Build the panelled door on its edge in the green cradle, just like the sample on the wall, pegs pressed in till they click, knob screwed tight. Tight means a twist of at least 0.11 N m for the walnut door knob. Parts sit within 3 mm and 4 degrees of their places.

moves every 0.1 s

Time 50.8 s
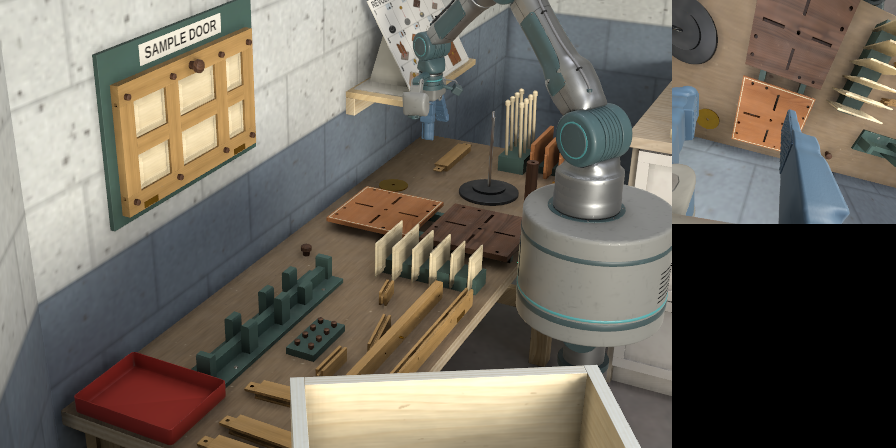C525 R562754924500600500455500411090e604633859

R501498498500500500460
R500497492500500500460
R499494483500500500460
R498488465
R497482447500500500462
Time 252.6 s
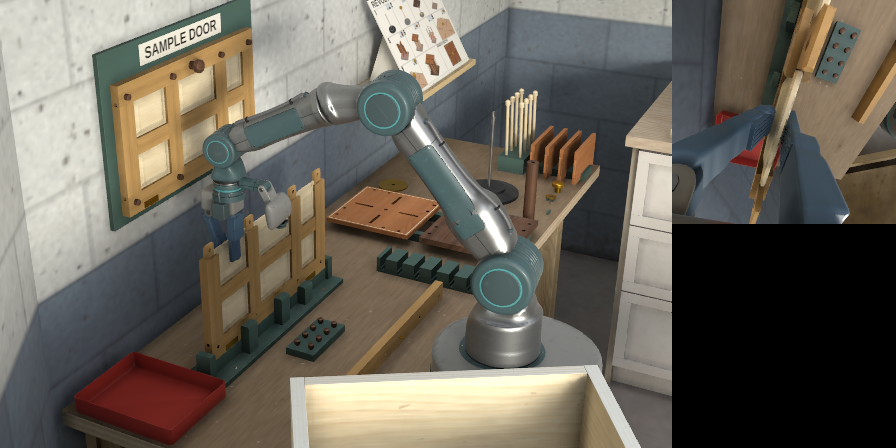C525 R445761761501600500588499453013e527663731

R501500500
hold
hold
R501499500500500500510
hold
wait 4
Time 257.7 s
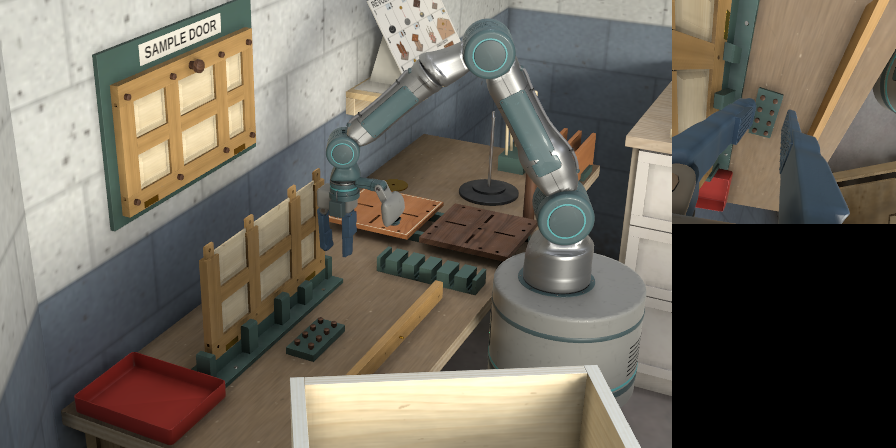C525 R506775795501600500589499454036e582653790

B498458501
B499467500
B499476500
B500486500
hold
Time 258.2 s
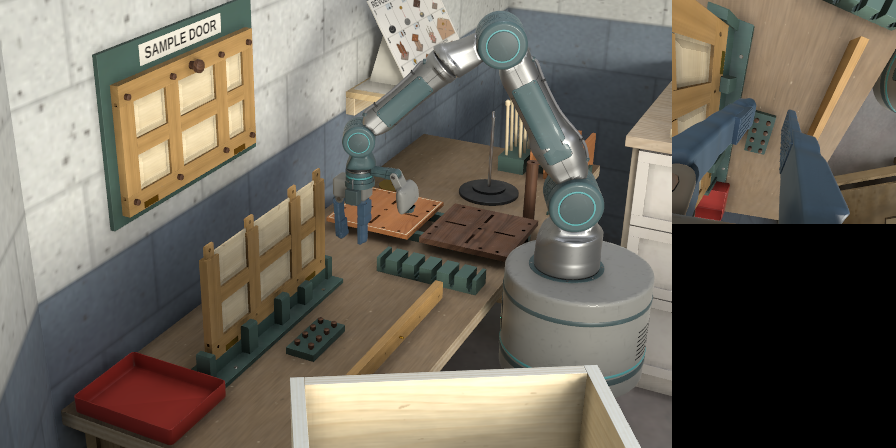C525 R514774809501600499589499454036e589653804

hold
hold
hold
hold
R506506491
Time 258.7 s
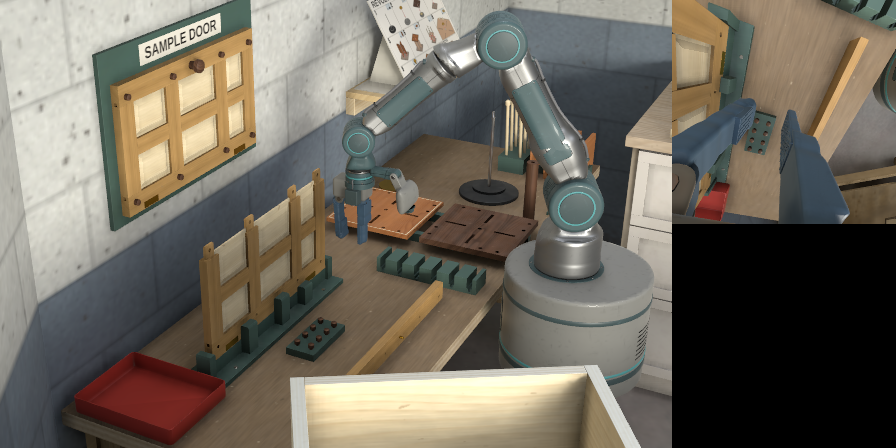C525 R514775809501600500589499454036e589653804

R512514479
R518522465
R522527457500501501500
R524531453
R524532453
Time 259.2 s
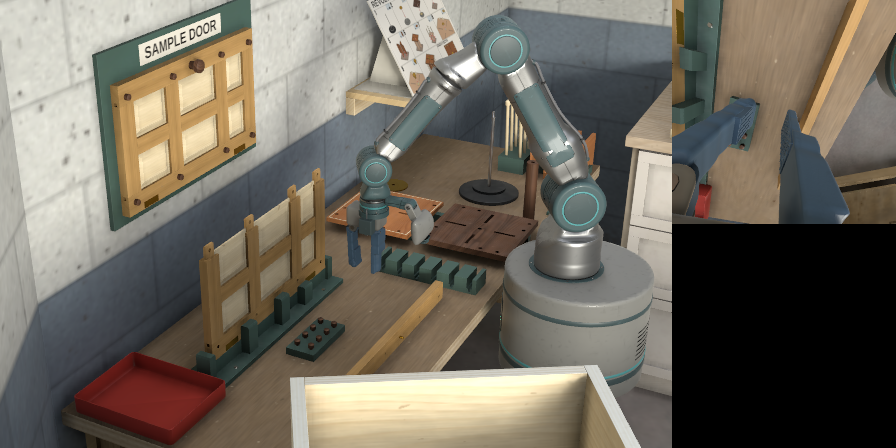C525 R522787790500600501588500453036e588654796

R524532453
R524531455499501500500
R520529463
R514526474
R508519487
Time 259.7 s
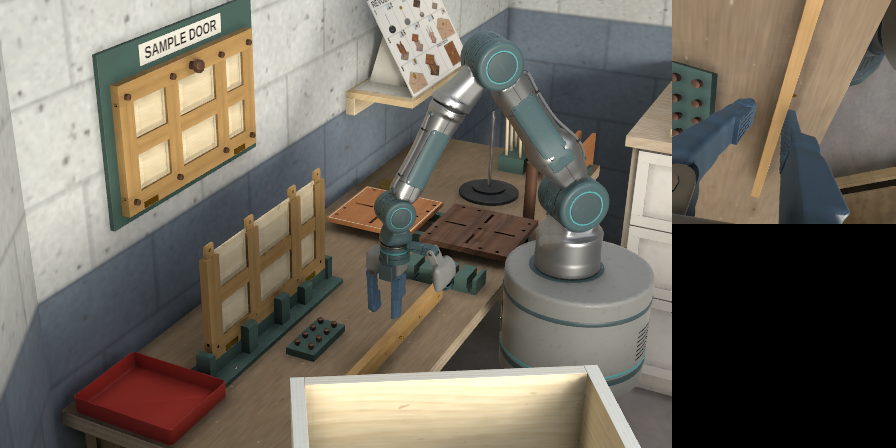C525 R532804769500600501588500452036e581659784

R503511496
R501504500
hold
R501499500
hold
hold
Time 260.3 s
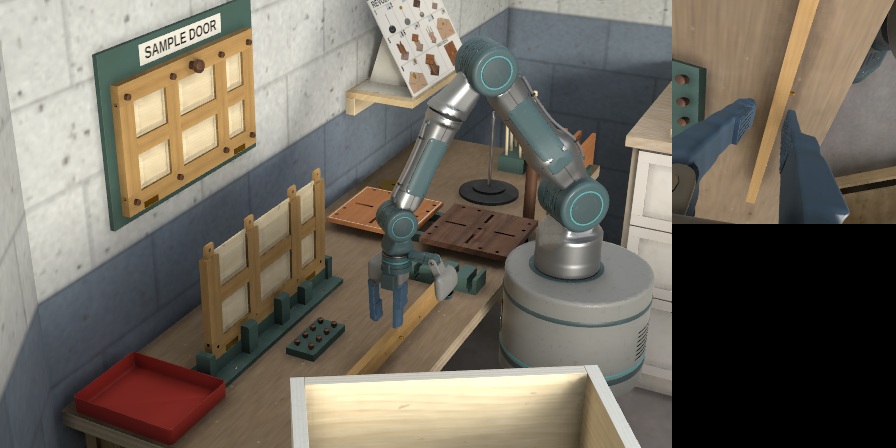C525 R533807768500600500588500452036e579661783

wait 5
R501499501
hold
R502499501
hold
hold
R502505501
R503511500
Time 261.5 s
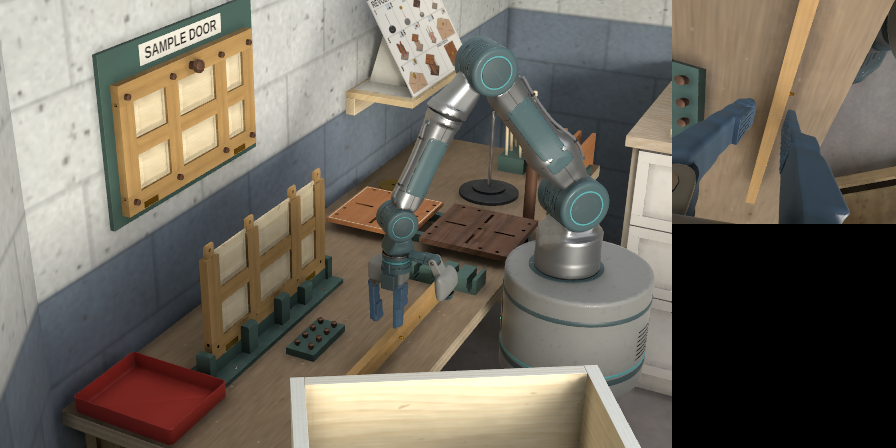C525 R533808768500600500588500452036e578661783

R503518500
R503521500500500501500
R502522500
R501520500
R500514501
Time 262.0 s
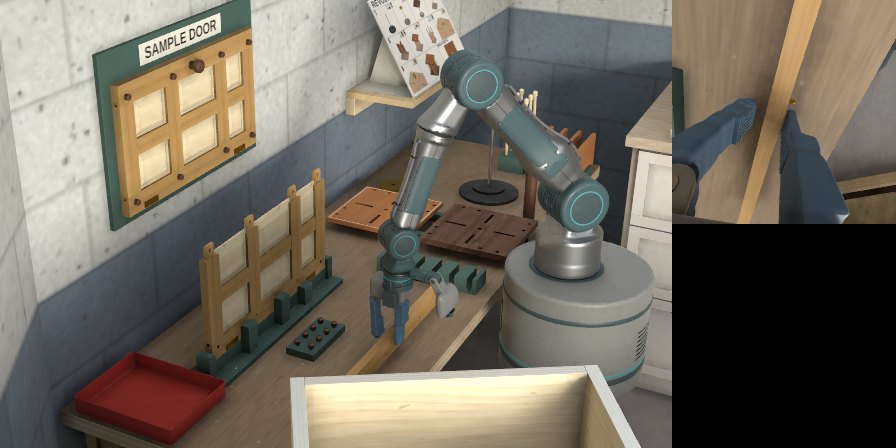C525 R534819768500600500588500452036e571668780

R499507502
R499502502
hold
hold
R501498500499500500464
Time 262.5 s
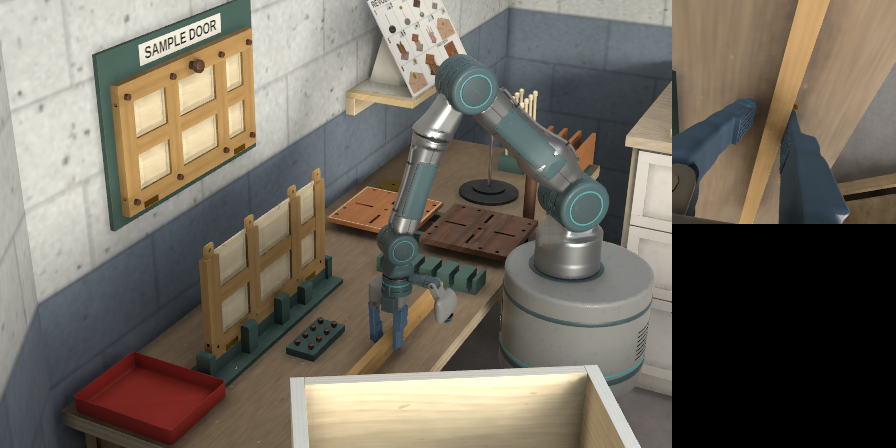C525 R533822769500600500588500452036e569670780

hold
hold
hold
hold
hold
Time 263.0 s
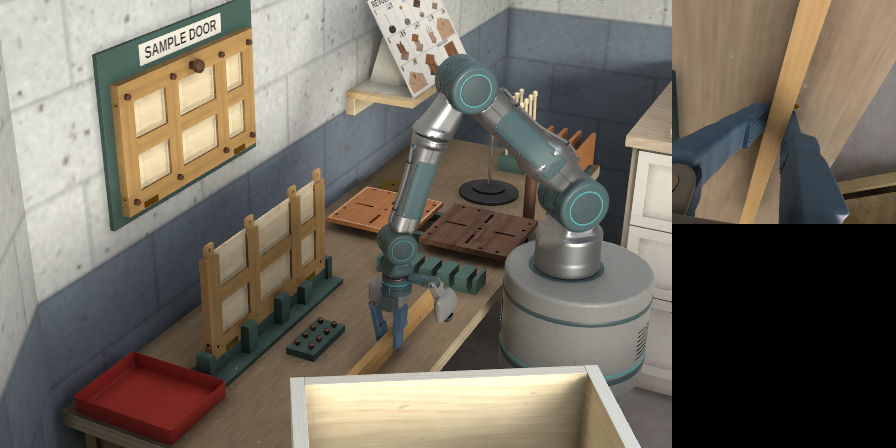C525 R533821769500600499588500452019e569669780

hold
hold
R501487500
R501474500
R499461501
R495454502
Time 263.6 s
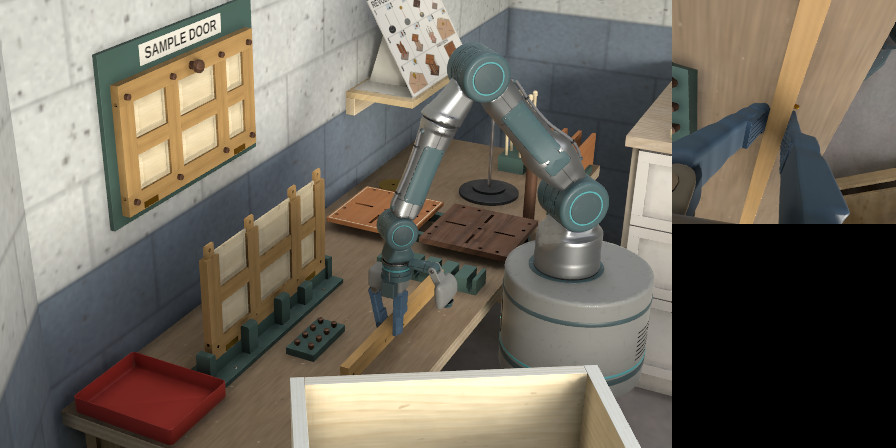C525 R533810769500600499588500452019e575664782

R481450504501500500500
R467448507
R458447508
R456446508
R457446508
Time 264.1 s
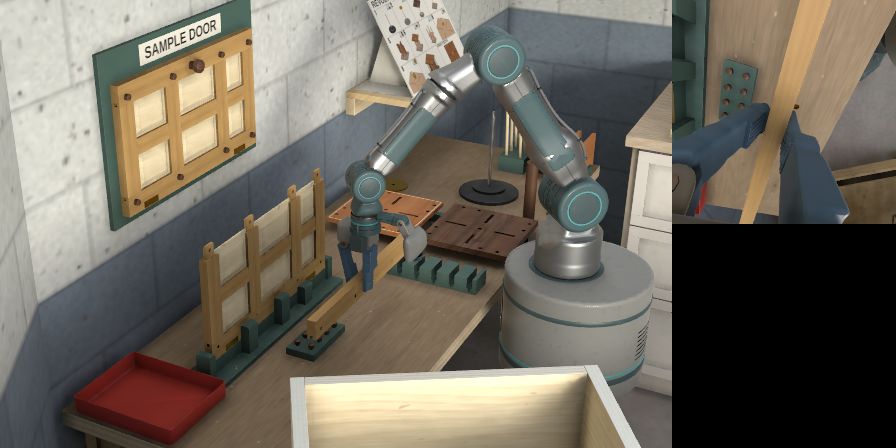C525 R514783772501600500588499452019e584657789

R457446508
R457446508
R457447508
R458447508
R458447508
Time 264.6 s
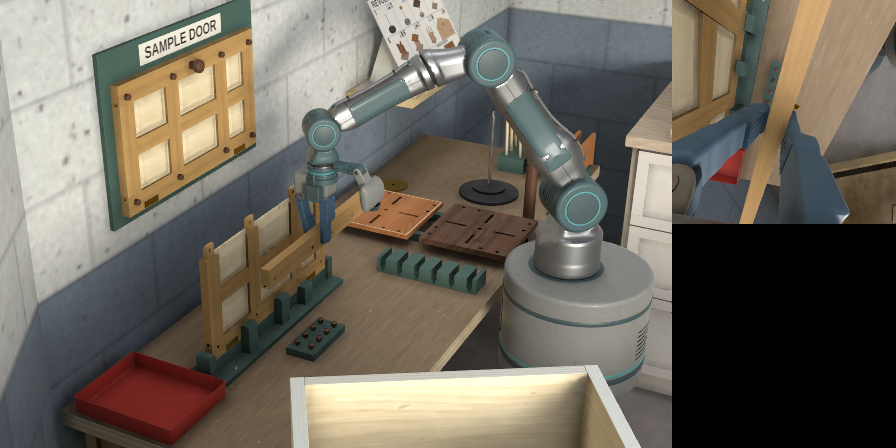C525 R491755777501600500588499452019e580659792

R457446509
R458450509501500502500
R465467509
R474485509500500501500
R483498508
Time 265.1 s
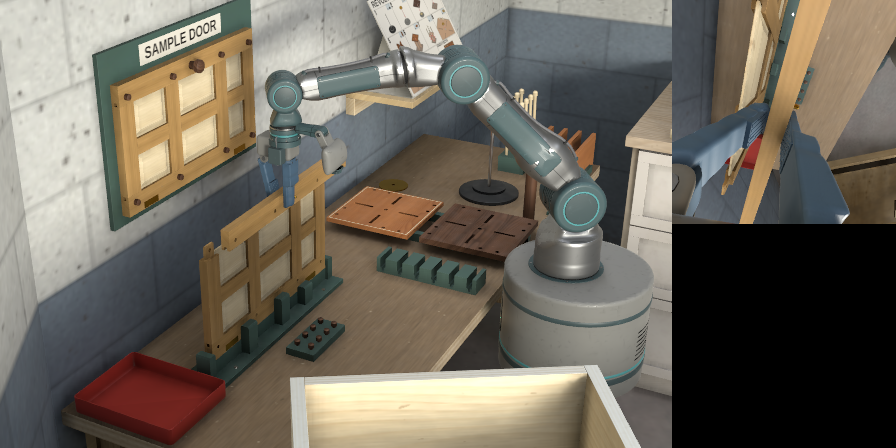C525 R472738781500600500588500452019e568668793

R489501506
hold
hold
R502498501
hold
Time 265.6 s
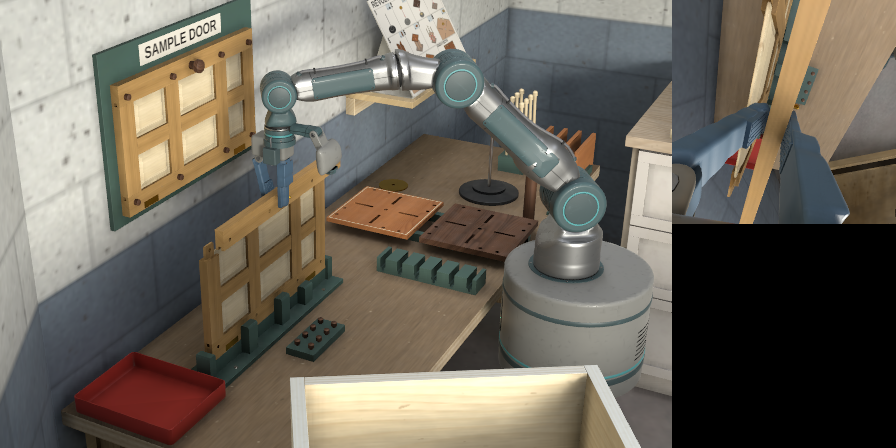C525 R470739782499600500588501452019e565671793

hold
hold
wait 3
R498498502
R494498505
R487498509
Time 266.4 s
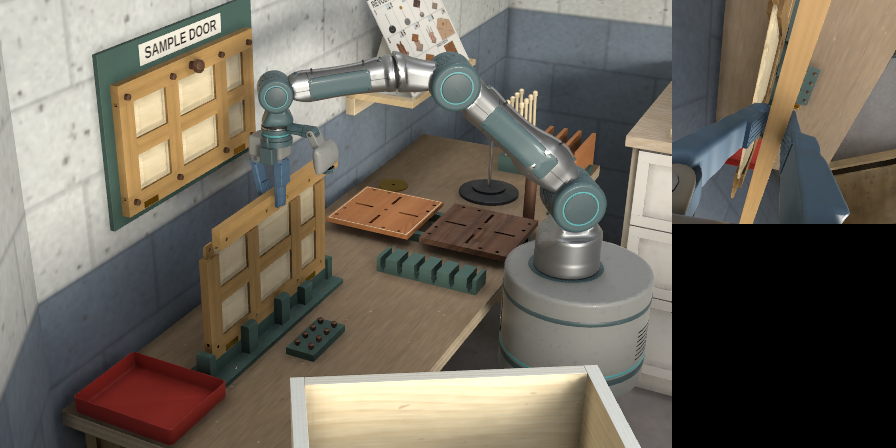C525 R468739784500600500588500452019e563672793

R484497511500500501500
R483498511
R486499510
R492503506
R498506503
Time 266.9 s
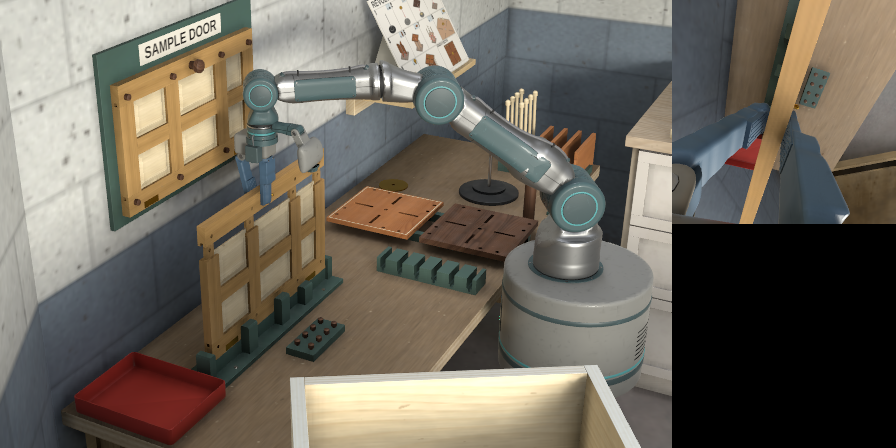C525 R460740788499600500588501452019e556680795

R502506500
R502506500
R502507500
R502508501
R502508501
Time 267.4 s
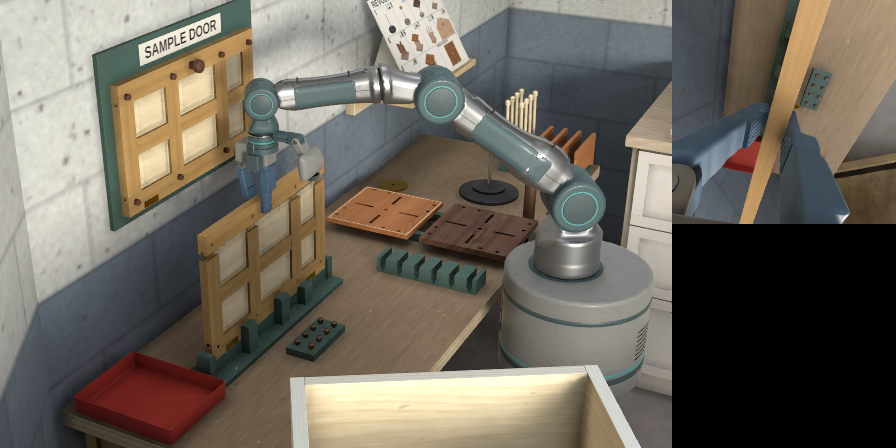C525 R460745788499600500588501452019e556680795

R501508500
R502507500
R502505500
hold
R502499501
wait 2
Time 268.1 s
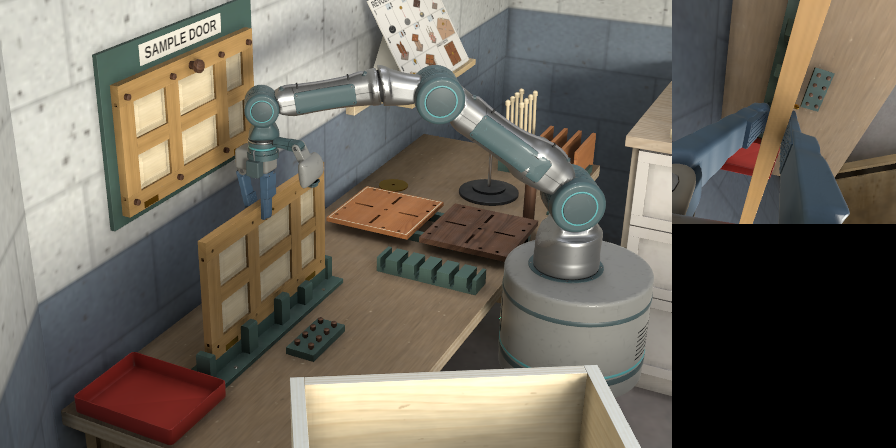C525 R460749788499600500588501452019e556680795

R501500500500500500510
hold
hold
hold
hold
hold
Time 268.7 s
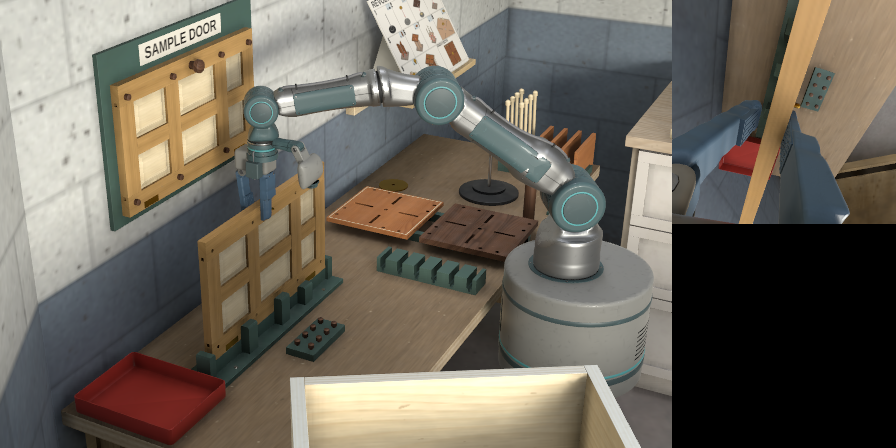C525 R460749788499600500588501452029e556680795

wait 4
R503498501
hold
hold
hold
R503490500
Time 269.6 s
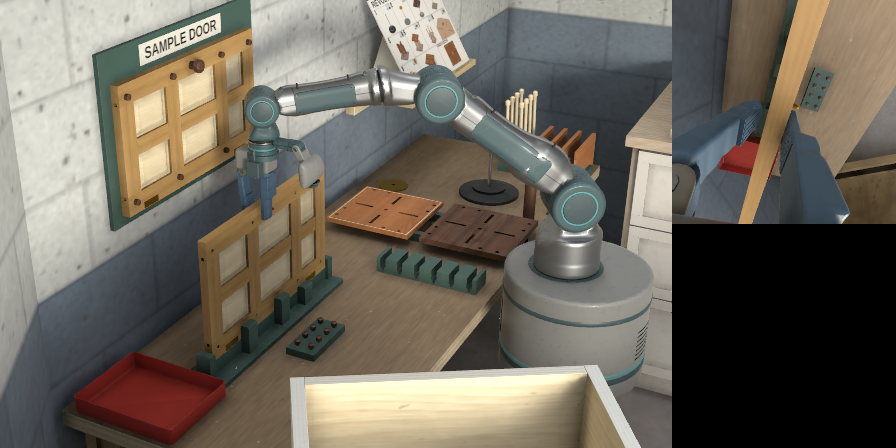C525 R460749788499600500588501452029e556680795

R504480499
R504467499
R508460497500498500492
R526470485501488498500
R544487472502476496500
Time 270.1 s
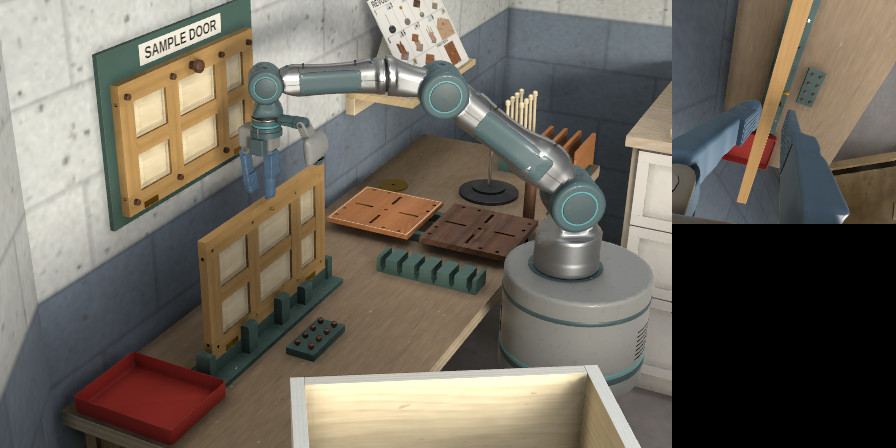C525 R465735785500600500591500459029e560676794

R552505465502470494500
R549519467502469493500
R539538473502468493500
R530552478502468493500
R522561483502468493500
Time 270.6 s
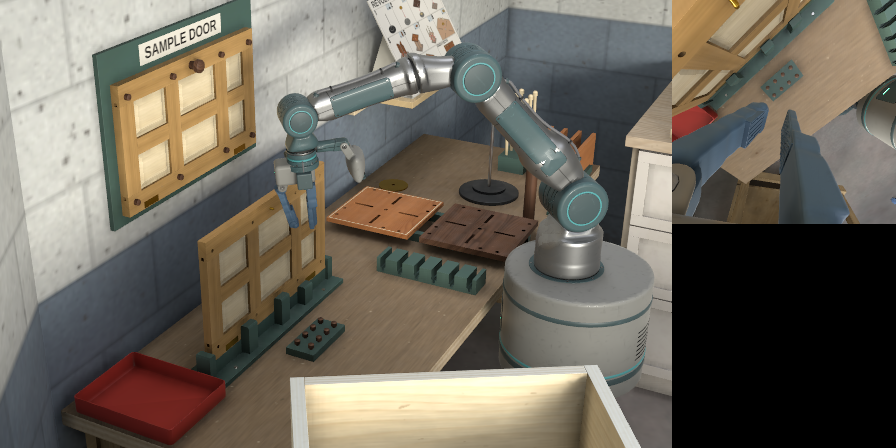C525 R485746770507600506599492509021e572666786

R516564486502468494500
R509566491501469494500
R503567495501469494500
R498568499502468494500
R494567500502469495500
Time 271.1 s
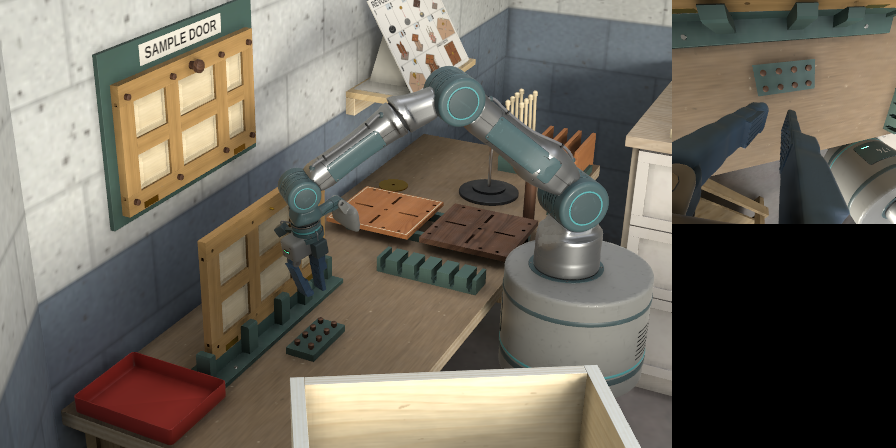C525 R490785765514598517572479566021e561677778

R493561502501473496500
R493553503501478497500
R496535502501487499500
R499518500
R501505501
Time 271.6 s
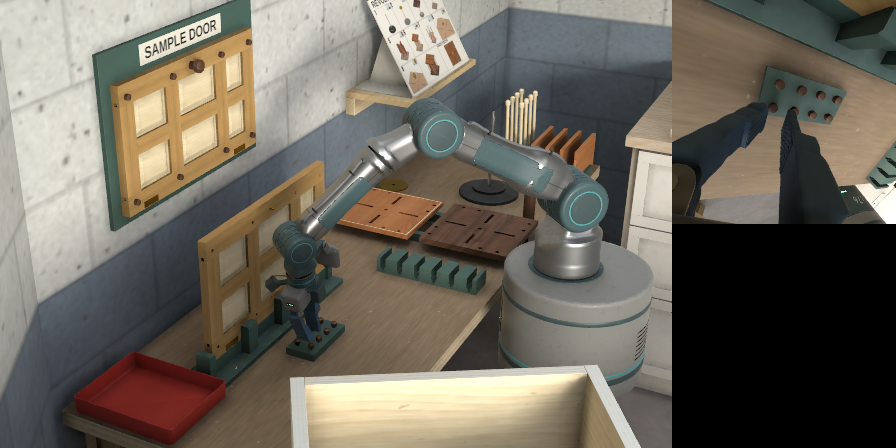C525 R487809765513596523545473585021e552691774

hold
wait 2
R501498500
hold
R500498500
hold
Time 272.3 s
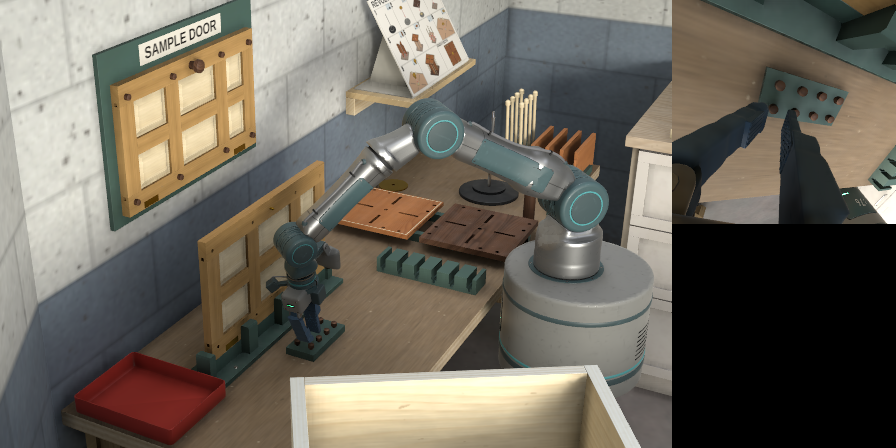C525 R487810765512597523546474585021e552691774

hold
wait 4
R501502500
R501506500
R501511501499500500500
R501514501
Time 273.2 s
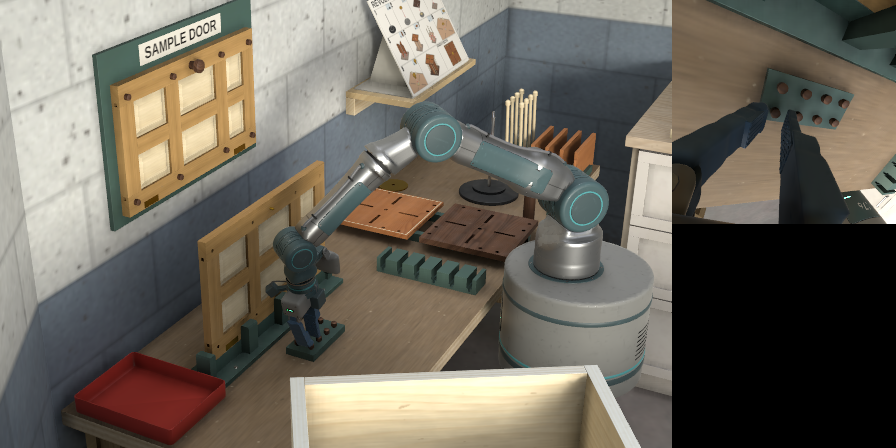C525 R486814765512597522546474585021e551693774

R501514501
R501511500
R501508500
R501507500
R501506500
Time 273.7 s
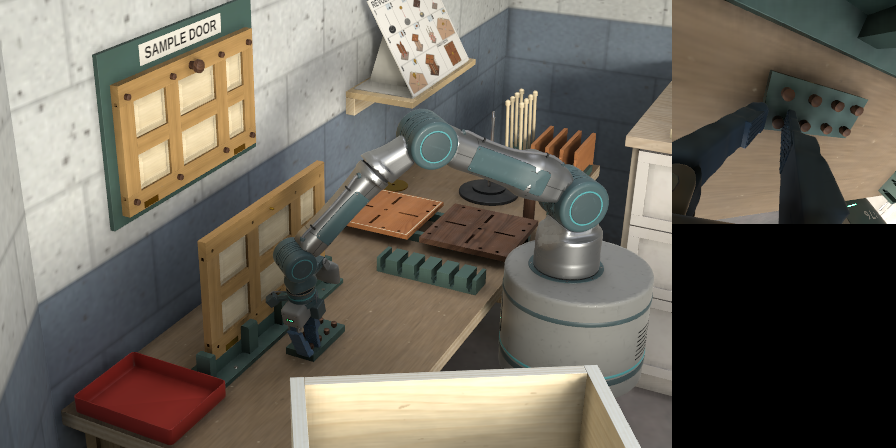C525 R486819765512597522546475585021e549697773

R501504500
R501504500
R501504500500500500489
hold
hold
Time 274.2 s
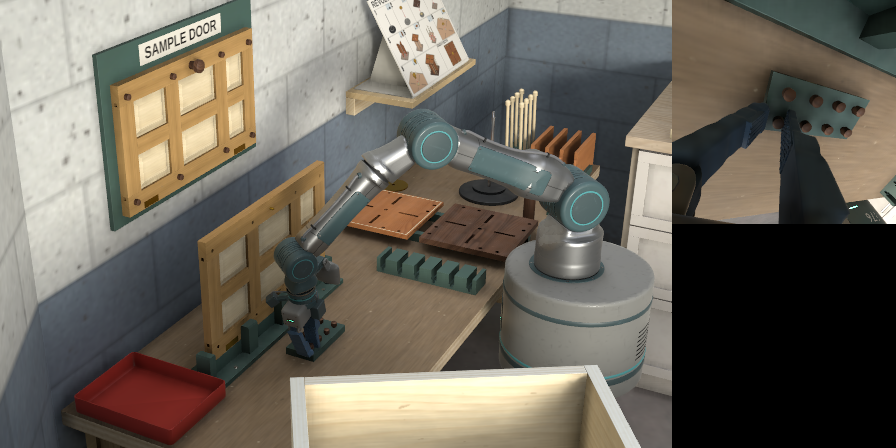C525 R486820765512597522546476585018e549697773

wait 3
R502503500500500500497
R502503500500500500497
R502503500500500500497
R502503500499500500497
R501503500499500500497
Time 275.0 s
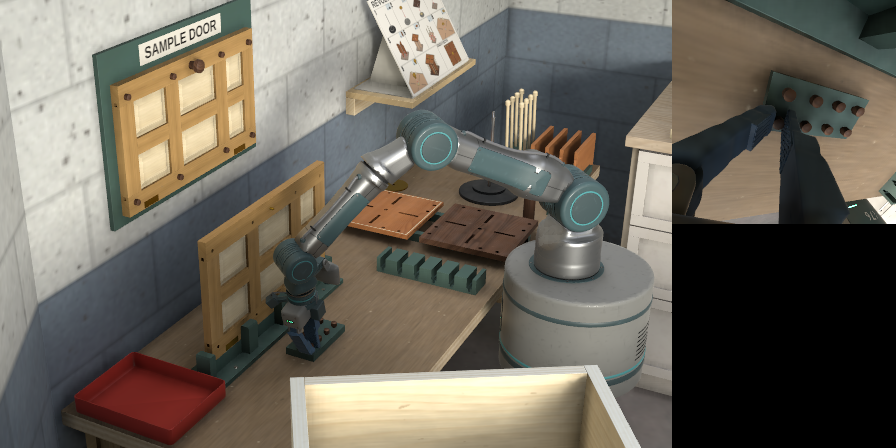C525 R486820765512597523546474585012e549698773

R501503500500500500505
hold
hold
R502498500499500500500
R502492501
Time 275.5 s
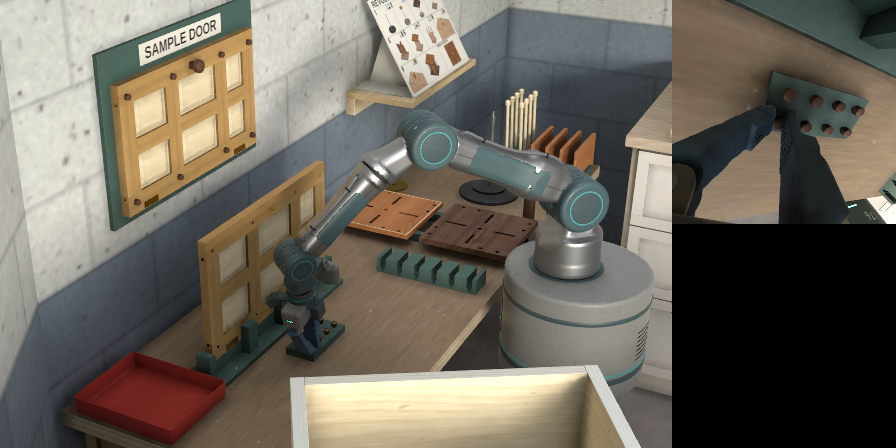C525 R486820765512597522546474585012e549698773

R502479504500500502500
R502466511503500507500
R504461527508499516500
R507463540512499523500
R508469544512499525500
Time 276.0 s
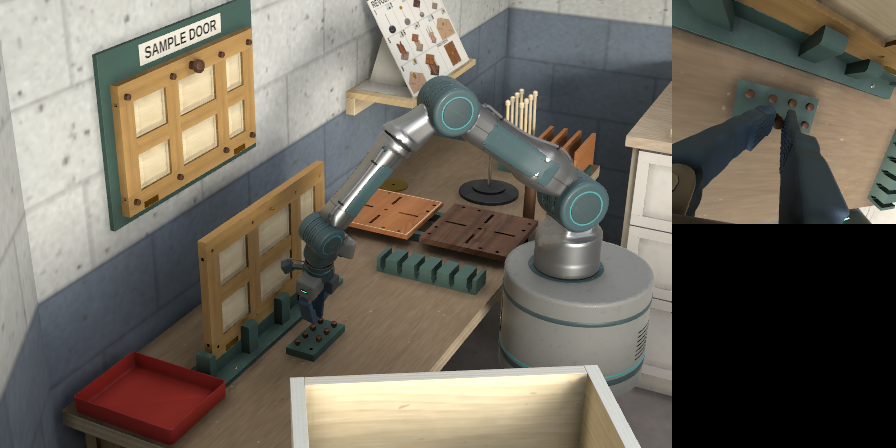C525 R488803777488594533551477583012e560680777

R507477541511499523500
R506483539510499520500
R507486537510499519500
R507489537510499519500
R507491536510499519500
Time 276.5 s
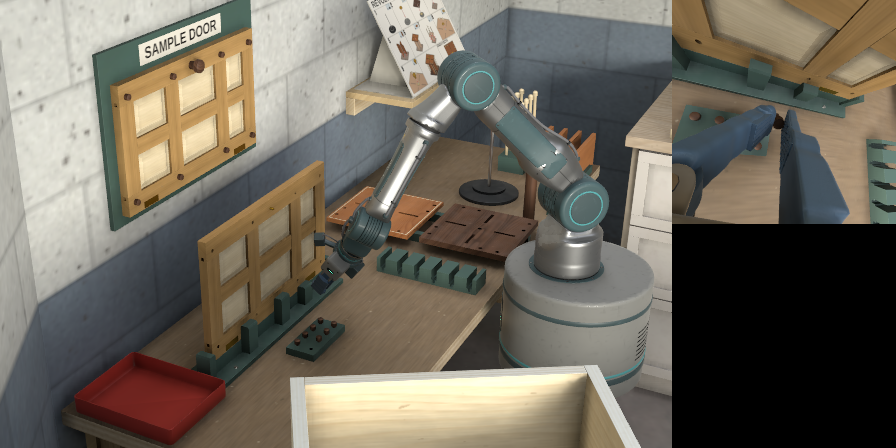C525 R491796797456577547557483580012e570668781

R507493537509499518500
R507495537509499518500
R508498540510499520500
R509500543511499523500
R510505547512499525500
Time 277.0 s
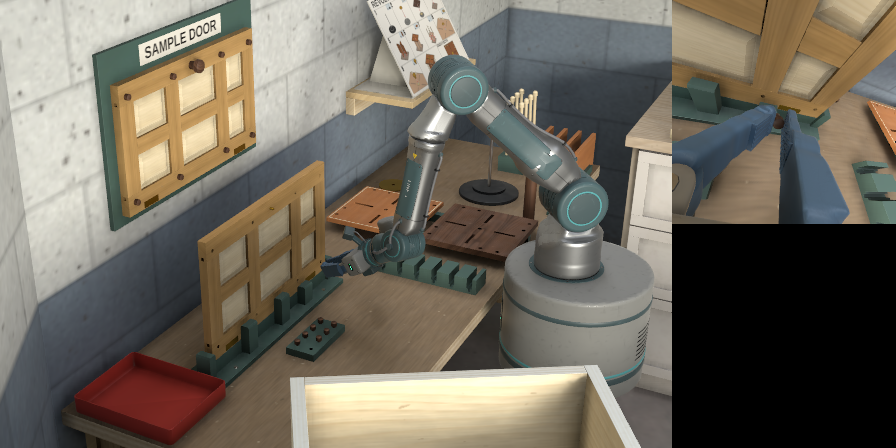C525 R495795818433547557560490579012e565672786

R511509549513499527500
R511516548513499528500
R510520544513498527500
R504519536511499521500
R497514527507500514500
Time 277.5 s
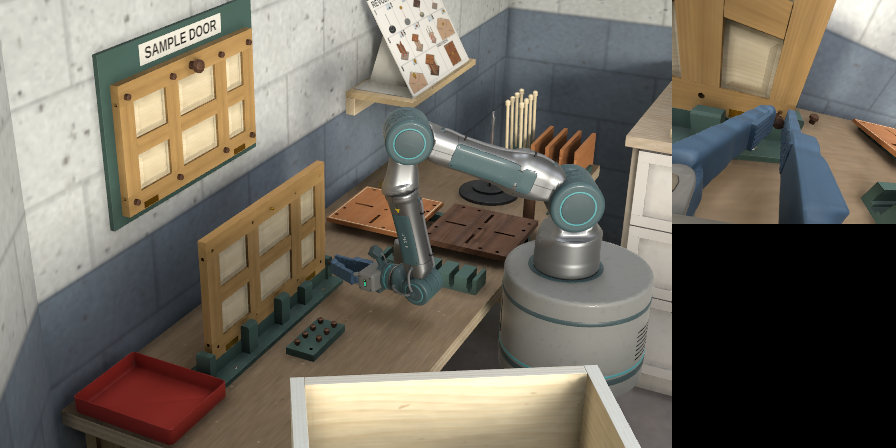C525 R498804840420504560560500580012e541705799

R493508517504500507500
R492503509
R495500504
hold
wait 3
R501500501
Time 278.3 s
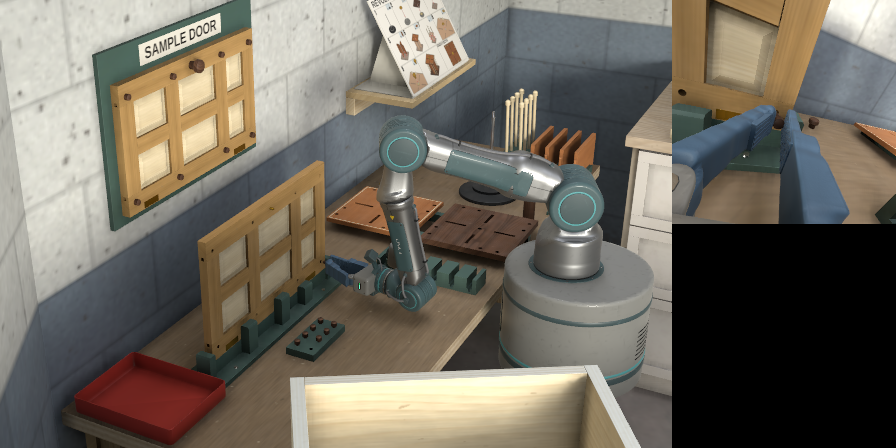C525 R495806844420500560560500580012e538712804

hold
hold
hold
R502499500
hold
hold
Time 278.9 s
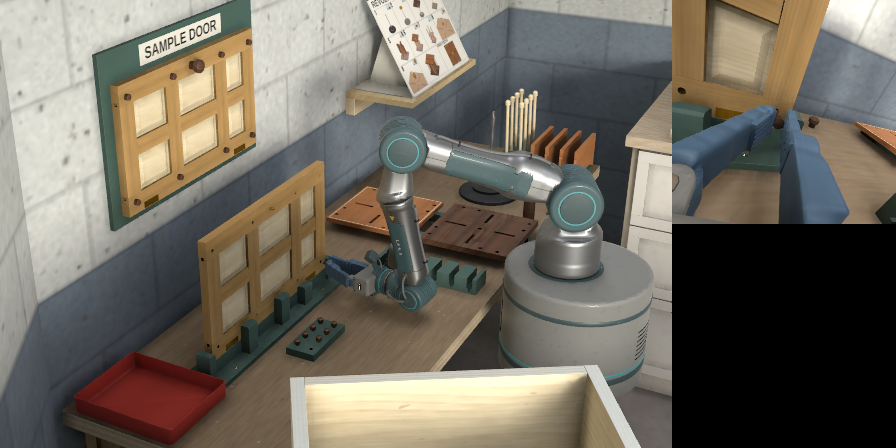C525 R496806844420500560560500580012e538713804

hold
R498498501500502502500
R496497502501503502500
R494497503
R494498504
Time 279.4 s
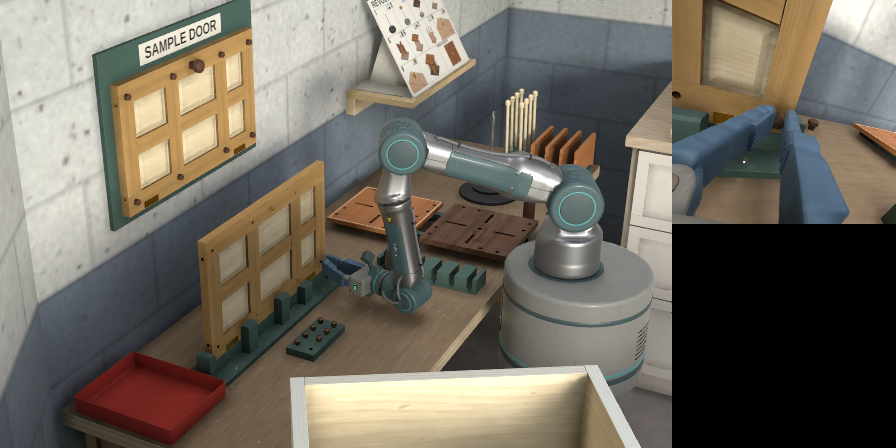C525 R493806844422498562562501578012e538713804

R494499505
R494499504
R496499503
hold
hold
R502499500500500500510
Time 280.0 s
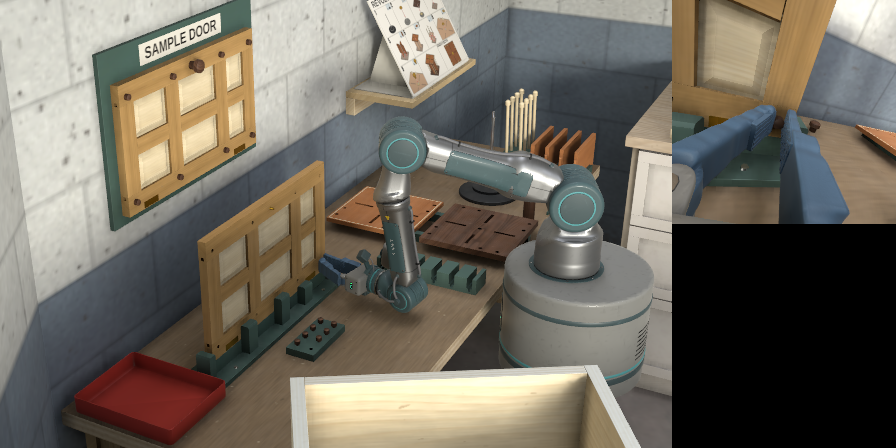C525 R491806846422498562562501578012e538713805

R503499500500500500506
hold
R502498500
hold
hold
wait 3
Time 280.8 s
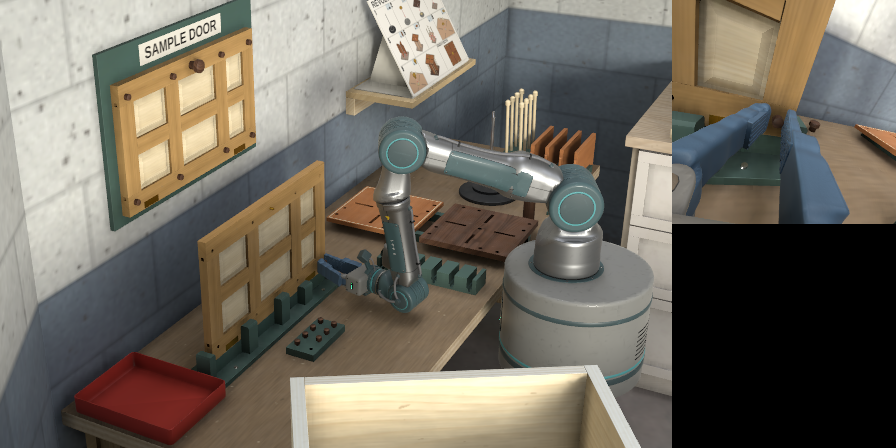C525 R492806846422498562562501578018e538713805

R506498498
R510498496500500501488
R511499494500498500500
R509500493500495500500
R503499491500490499500
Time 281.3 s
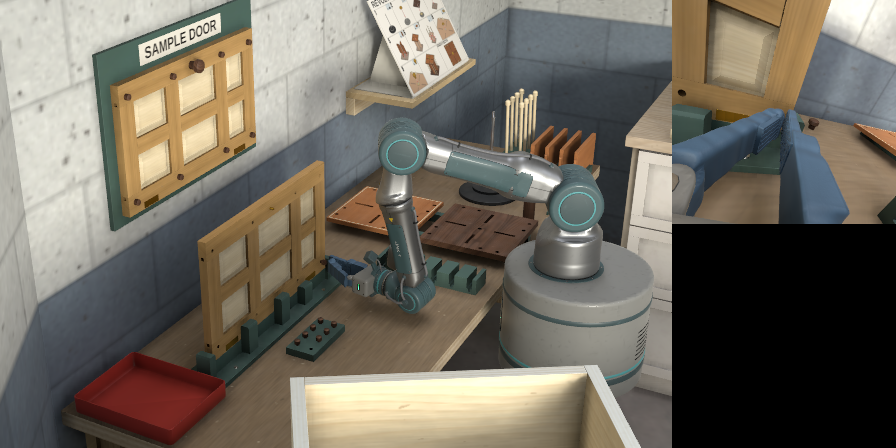C525 R495806843420498560560501580002e538713804

R498499491499486499500
R494498496499489499500
R492498502
R492498504
R493498504
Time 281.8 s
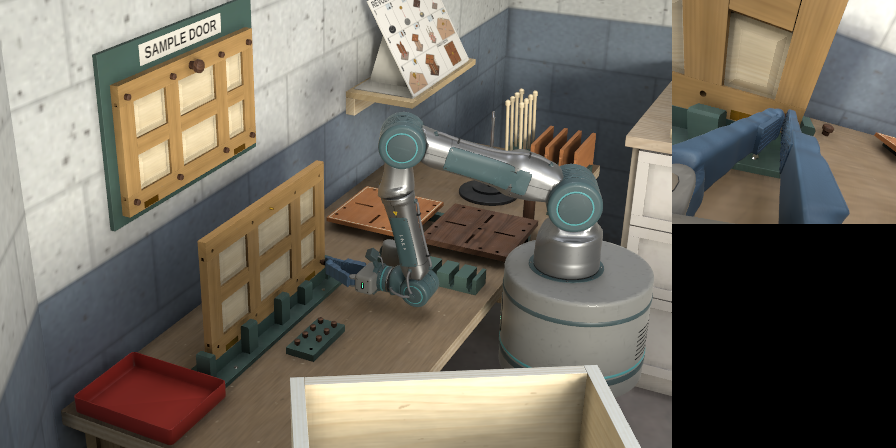C525 R493806841412500548548500588002e539712811

R492498505
R491499506
hold
R494499504
hold
hold
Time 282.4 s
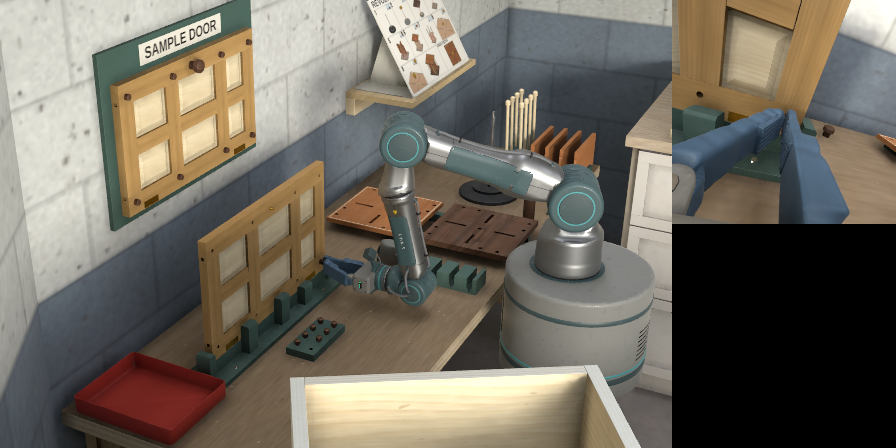C525 R491806842412500548548500588002e539712812

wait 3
R498498502
R503499499
R514499493
R524498486499500499518
R519498476497501492500
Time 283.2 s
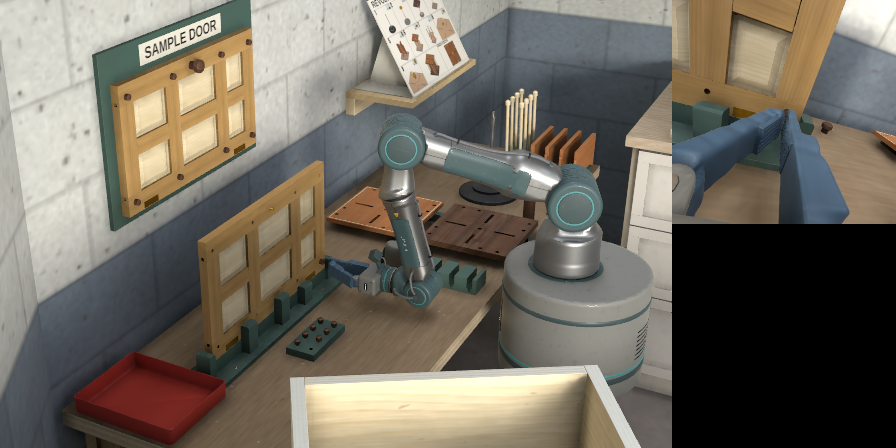C525 R496806839412501548548501588002e538712809

R507499468494502483500
R498499463492504477500
R496500462490504474500
R495500462489504473500
R495500464490504474500
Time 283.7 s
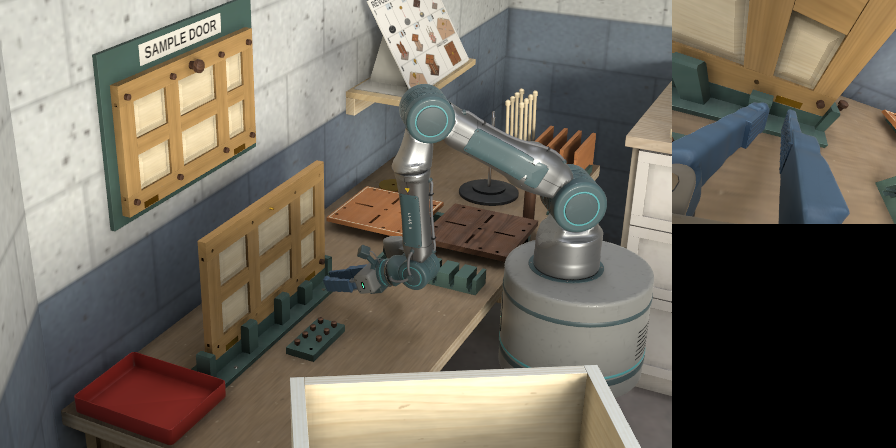C525 R496807821423540550552493585020e552686789

R495499466491503477500
R496499470491502479500
R497499474492502482500
R498499477493502484500
R498499478493502484500
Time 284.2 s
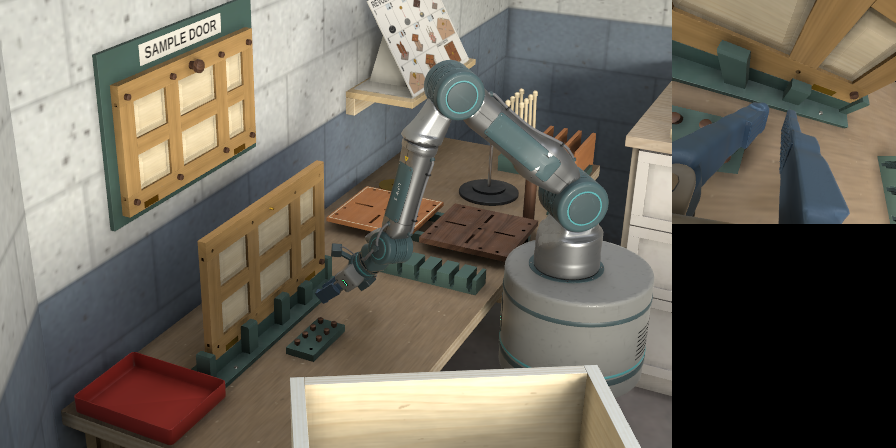C525 R493807805446570546553486584020e564673784

R498498479493502485500
R498498479494502486500
R499498479495501486500
R499499479494501486500
R499499480494502486500
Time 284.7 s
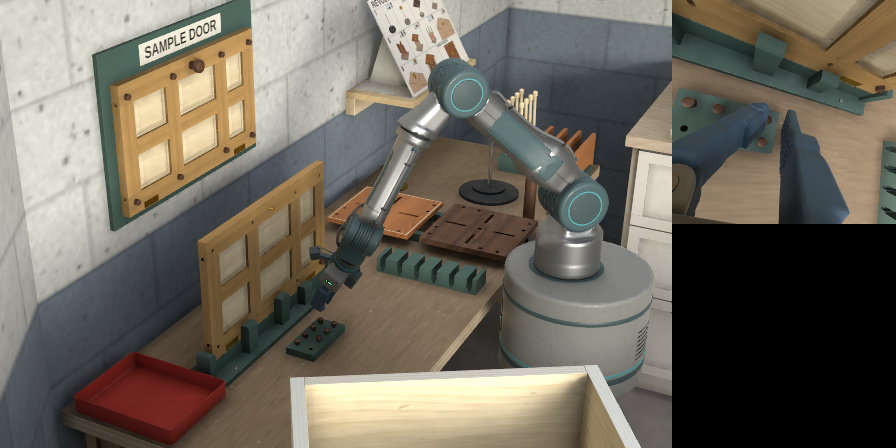C525 R491806793467586539551482584020e565672782

R499498479494502485500
R499498476493502483500
R499498472492503481500
R499498469492503479500
R499501472492502481500
